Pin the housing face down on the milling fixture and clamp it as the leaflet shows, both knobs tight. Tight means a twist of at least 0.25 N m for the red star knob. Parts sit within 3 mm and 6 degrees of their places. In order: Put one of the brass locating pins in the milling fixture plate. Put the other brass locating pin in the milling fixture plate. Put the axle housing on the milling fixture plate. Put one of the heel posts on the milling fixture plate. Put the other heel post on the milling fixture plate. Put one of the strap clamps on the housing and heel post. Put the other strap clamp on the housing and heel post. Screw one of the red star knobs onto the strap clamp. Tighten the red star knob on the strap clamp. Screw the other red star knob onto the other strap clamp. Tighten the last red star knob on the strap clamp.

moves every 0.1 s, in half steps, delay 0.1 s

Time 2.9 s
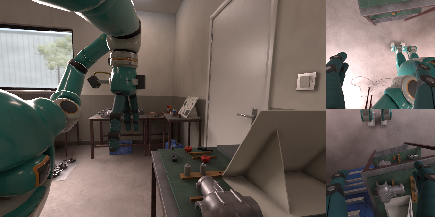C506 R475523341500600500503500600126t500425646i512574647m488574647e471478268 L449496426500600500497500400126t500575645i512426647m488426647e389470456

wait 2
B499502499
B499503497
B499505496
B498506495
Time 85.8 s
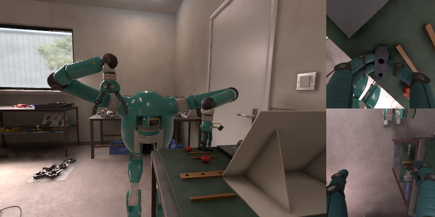C506 R436523436500600500599500514126t500425646i512574647m488574647e367488451 L557572451500600500445500416021t500520645i512482647m488482646e610501504

L501468497500498500500
L513444490500492500500
L528428478500482500500
L543426463500472500500
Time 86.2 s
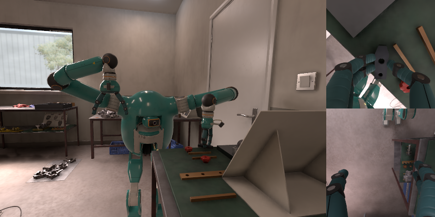C506 R436523436500600500599500514126t500425646i512574647m488574647e367488451 L558565450500600500447500415021t500521645i512483647m488483646e610499505

L556440453500466500500
L566454445500458500500
L571468441500454500500
L574478437500454500500
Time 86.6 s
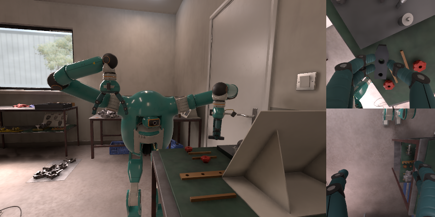C506 R436523436500600500599500514126t500425646i512574647m488574647e367488451 L572551439500600500475500403021t500521645i512483647m488483646e609498504

L574488437500454500500
L566498445499458498500e493502473
L552508457499468498500e493498477
L532508474499480498500
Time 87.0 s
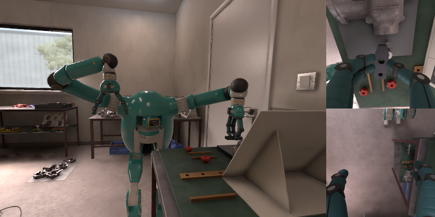C506 R436523436500600500599500514126t500425646i512574647m488574647e367487451 L586549428499600500504500400021t500521645i512483647m488483646e608498500

L513504490
L504500498499498498500
L500500500
hold
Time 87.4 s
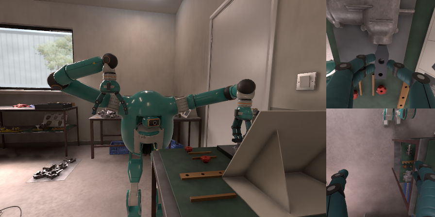C506 R436523436500600500599500514126t500425646i512574647m488574647e367487451 L590550425500600500514500401021t500521645i512483647m488483646e608498498

hold
L502504504499498503500
L503510507498496505500
L505512507500498504500
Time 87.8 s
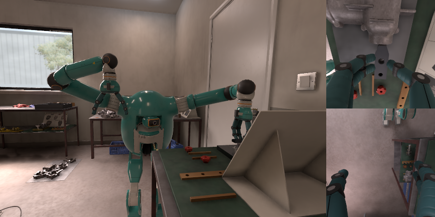C506 R436523436500600500599500514126t500425646i512574647m488574647e367487451 L590551425499600500515500401021t500521645i512483647m488483646e608498498

L502514504
L500516500
L500518500
L500516500
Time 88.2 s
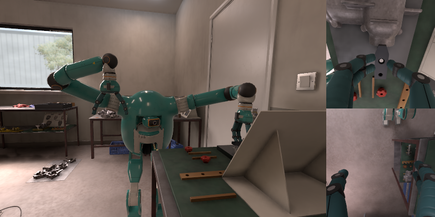C506 R436523436500600500599500514126t500425646i512574647m488574647e367487451 L591555426498600500515500401021t500521645i512483647m488483646e609499500

L500514500
L500510500
L500508500
L500504500
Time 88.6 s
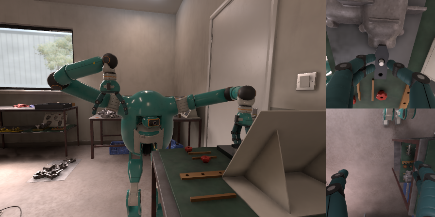C506 R436523436500600500599500514126t500425646i512574647m488574647e367487451 L590558426498600500515500401021t500521645i512483647m488483646e609500500

hold
L500500500
hold
Lt500490497i500509497m500508497
Lt500497499i500503499m500503499
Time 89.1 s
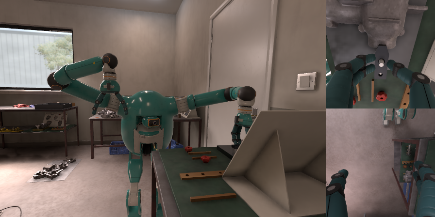C506 R436523436500600500599500514126t500425646i512574647m488574647e367487451 L590558426498600500515500401021t500521645i512483647m488483646e609500500

Lt500501500i500499500m500499500
Lt500502500i500498500m500498500
L497498499500496500500t500503500i500497500m500496500
L483484496500482500500t500504500i500496500m500496500
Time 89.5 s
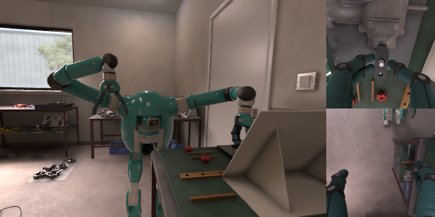C506 R436523436500600500599500514126t500425646i512574647m488574647e367487451 L590558426498600500515500401025t500523645i512481647m488481646e609500500

L462470492500462500500t500510500i500488500m500489500
L436474487502436499500t500507500
L419486481504418498500t500505500
L409496479504406498500
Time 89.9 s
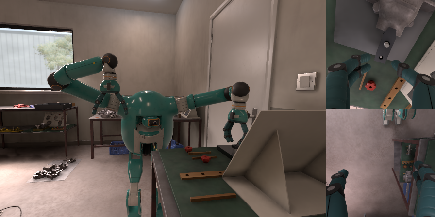C506 R436523436500600500599500514126t500425646i512574647m488574647e367487451 L580553423499600499549500413043t500531645i512471647m488471647e608499496

L407504478504400500500e474494446
L407514480504400500500e468490444
L405522479504398500500
L414528481502408499500
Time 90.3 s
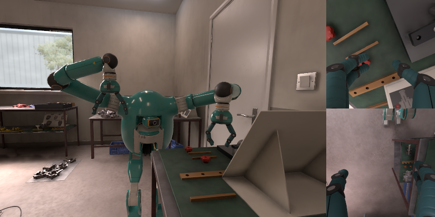C506 R436523436500600500599500514126t500425646i512574647m488574647e367487451 L560555418500600500595500469045t500532645i512469647m488469646e602498484

L437536485502432499500
L462532492503458501500
L484518498501480502500
hold
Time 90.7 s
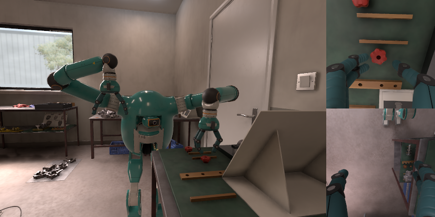C506 R436523436500600500599500514126t500425646i512574647m488574647e367487451 L548561416500600500599500513045t500532645i512469647m488469646e596499474

hold
hold
L499516498
L499532498
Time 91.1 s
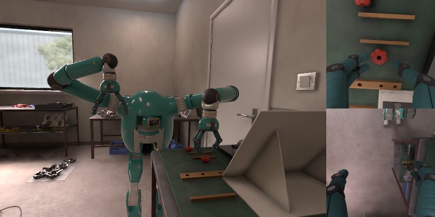C506 R436523436500600500599500514126t500425646i512574647m488574647e367487451 L548562416500600500599500514045t500532645i512469647m488469646e596500474

L499536498
L500528500
L500518500
L500512500
